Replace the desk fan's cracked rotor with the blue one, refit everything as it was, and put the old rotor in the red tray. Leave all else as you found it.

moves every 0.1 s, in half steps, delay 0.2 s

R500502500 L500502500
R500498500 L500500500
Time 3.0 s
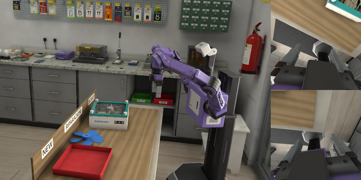C517 R541635741500600500484500599094e582603811 L535630642500600500485500599094e611607623

R500490500e501488498 L500492500e499488502
R500480500e501476498 L500480500e500476500
R502468501e500462500 L502466501e500460500
R502456501e501452498 L502454501e501452503
R500444500e504446495 L502444501e499446506
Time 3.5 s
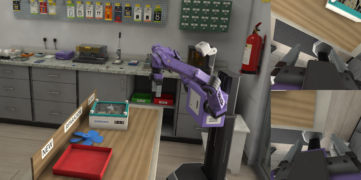C517 R541632741500600500484500599094e582600810 L535628642500600500485500599094e611603623

R500440500e505444494 L500440500e497444510
R500446500e502448496 L500446500e499446506
R500452500e501450498 L500452500e500448504
R500454500e501450498 L500454500e501450503
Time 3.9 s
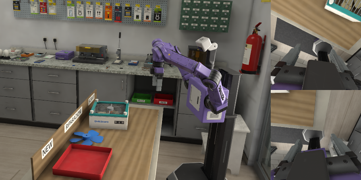C517 R541622741500600500484500599094e583590810 L535617642500600500485500599094e611593624

R500456500e501450498 L500456500e500450500
R500454500e500450500 L500454500e500450500
R500454500e500450500 L500454500e500450500
R500452500e501448498 L500452500e501448503
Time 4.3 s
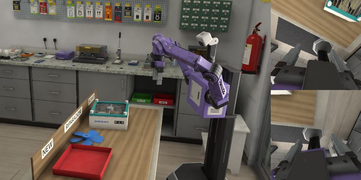C517 R541613741500600500484500599094e583581810 L535608642500600500485500599094e611584624

R500452500e501448498 L500452500e501448503
R503452499e501448498 L500452500e501448503
R503454499e501450498 L501454498e500450500
R500452500e501450498 L501452498e499450502
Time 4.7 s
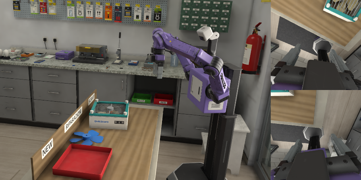C517 R541603741500600500484500599094e583572810 L535599642500600500485500599094e611575624

R500454500e500450500 L500456500e500450500
R500452500e501448498 L500452500e501448503
R500452500e503448499 L502452501e501448503
R500454500e501450498 L502454501e499450502
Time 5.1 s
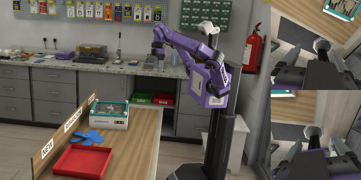C517 R541594741500600500484500599094e583563810 L535590642500600500485500599094e611566624

R500462500e499454502 L502462501e500454496
R500474500e497460505 L500474500e501462494
R500486500e498476504 L500486500e500476496
hold
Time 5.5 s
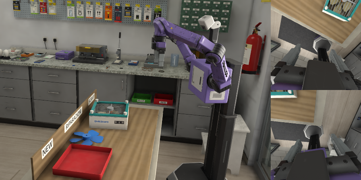C517 R541586741500600500484500599094e582555810 L535581642500600500485500599094e611558623

hold
hold
B500500503
B500500510
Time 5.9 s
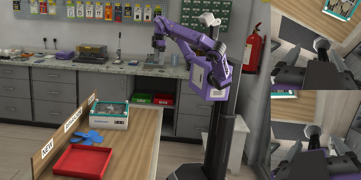C517 R541585741500600500484500599094e582554811 L535580642500600500485500599094e611557623

B500500520
L502502496 B500500530
B500500540
R502502496 B500500548
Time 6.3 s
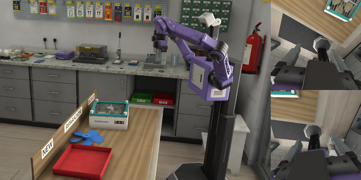C517 R541585736500600500479500598094e578554807 L540580637500600500480500598094e616557621

B500500555
B500500562
L503502499 B500500568
B500500574
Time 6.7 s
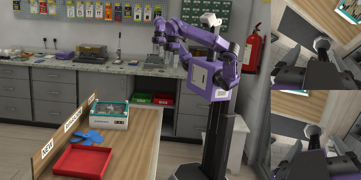C517 R541585719500600500464500593094e566554795 L556580621500600500464500593094e634557618

R502502496 B500500578
L502502496 B500501581
R502502496 B500501582
B500501583
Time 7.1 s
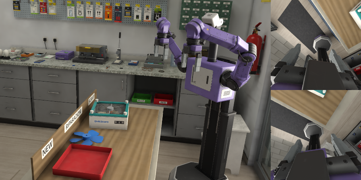C517 R545585695500600500444500583094e553554775 L582580603500600500444500583094e659557618

B500501583
B500501581
B500501578
B500501575
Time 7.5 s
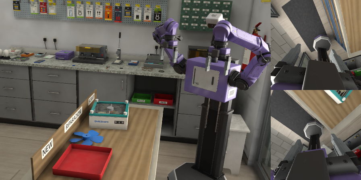C517 R556585671500600500425500566094e544553751 L614580591500600500426500567094e685557624

B500501570
B500501564
B499501557
B499501549
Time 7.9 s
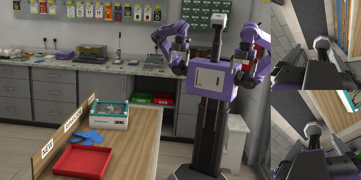C517 R570585653500600500413500549094e541553728 L644580587500600500413500550094e706557634

L497502501 B500501541
B500501533
R497502501 B500501524
B499501514
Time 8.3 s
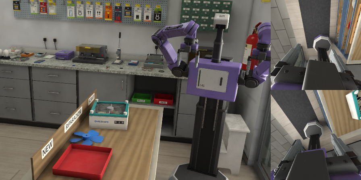C517 R580585644500600500407500538094e542553715 L661580588500600500408500538094e717557643

L497502501 B501501505
R497502501 B508501500
B519501499
B532501495
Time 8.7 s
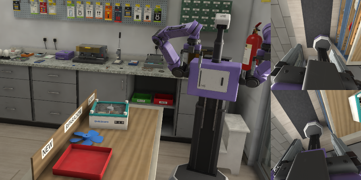C517 R582584642500600500406500535094e541553711 L665580588500600500406500535094e719557644

B543500491
B553500490
B559499492
R497502501 B564499492
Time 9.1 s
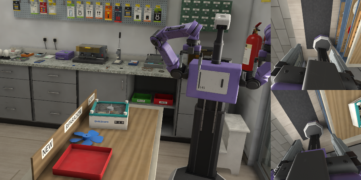C517 R577585624500600500406500534094e536554694 L660580571500600500406500535094e714557628

B565499493
B565499495
B561498495
B555498496
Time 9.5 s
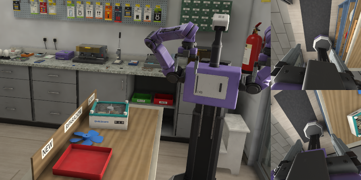C517 R567585599500600500406500535094e526554669 L649580545500600500406500535094e704557602

B547498498
B538499500
B526499501
B513499501
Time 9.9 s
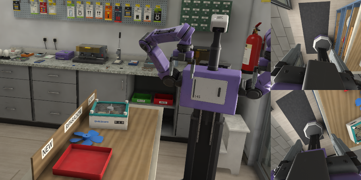C517 R558585579500600500407500536094e519553650 L640581525500600500407500536094e695557581

B503499500
B500499496
B499499490
L498502499 B500499483
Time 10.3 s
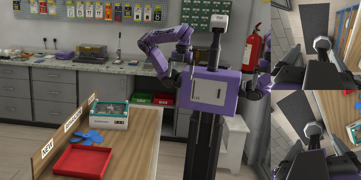C517 R557585578500600500407500536094e517553648 L639580523500600500407500537094e694557578

B500499477
R496504498 B500499471
L497502501 B500499465
B500499460
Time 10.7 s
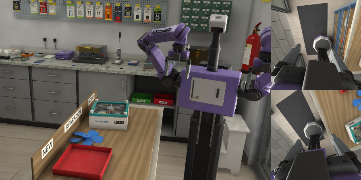C517 R551585581500600500409500542094e517554655 L630580521500600500410500543094e688557574

B500499455
B500499450
B500499444
B500499440
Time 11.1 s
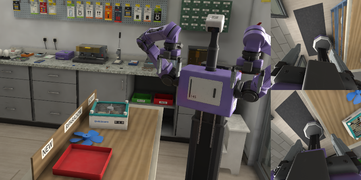C517 R540585592501600500416500554094e517553669 L609580522500600500416500554094e676557565

R521496503 L521500503 B500499436
B500499433
B499499429
B499499425
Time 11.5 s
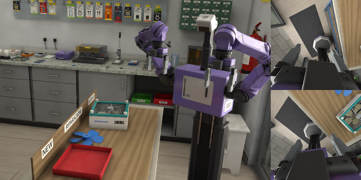C517 R529585608500600500427500569094e521552687 L584580526500600500428500569094e661557556

B499499421
R494504504 B500499418
B500499417
B500499416
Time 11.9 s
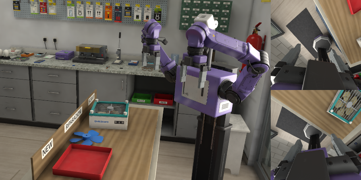C517 R519585631500600500445500583094e530552710 L554580538500600500445500584094e635557551

B499499415
B499499413
L505502498 B500499412
B500499412
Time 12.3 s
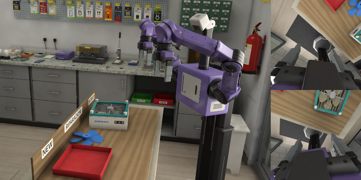C517 R516585657500600500467500595094e545552731 L526580559500600500468500595094e607557550

B499499413
B499499413
B499498414
B499498416
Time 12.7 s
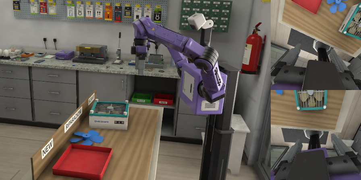C517 R517585686500600500493500600094e565552748 L502580588500600500494500600094e579557558

B499498417
B499498419
B499498423
B498498424
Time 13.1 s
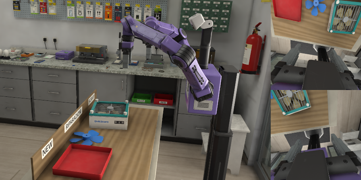C517 R526585707500600500518499598094e589553761 L487581616500600501518499598094e555557573

B498498426
B499498429
B500498434
B499497440
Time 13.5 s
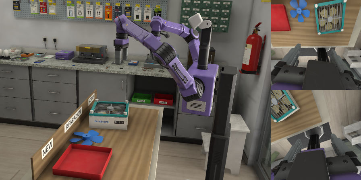C517 R539585729500600500539500592094e615555769 L482580649500600500539500592094e538555593

R499500488 B499497446
L497504488 B500497450
B500497454
B500497460
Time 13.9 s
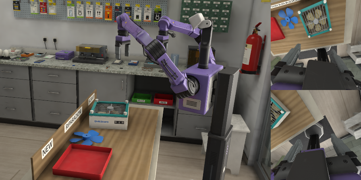C517 R551585740500600500554500584094e633554768 L481581671500600500554500584094e527555608

B500497464
B500497470
B500497476
R498502495 L499502493 B500497482
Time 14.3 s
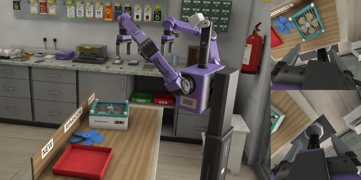C517 R561585749500600500562500578094e645555766 L484580688500600500563500578094e522555618

B500497487
L503500499 B500497493
hold
hold
